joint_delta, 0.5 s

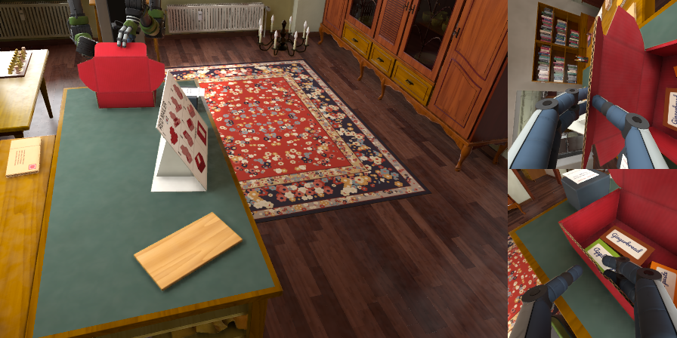R joints -5 10 97 62 -97 46, 589 -26 68, 52 56 -64, 71 -70 -4, 28, tips 0 -23 145, 12 22 147, -12 23 147. L joints -21 23 112 7 -102 2, 673 -47 259, 86 -41 -30, -31 5 -95, 0, tips 0 7 145, 12 -9 146, -12 -7 146. Torso joints 566. Base. Camera 2459 -90 942, -74 29 -61, 32 95 6

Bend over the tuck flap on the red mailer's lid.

R509496504509472485499t500500500i500500500m500498500 L490472457459650504501t500487494i500510496m500511495 B500500500
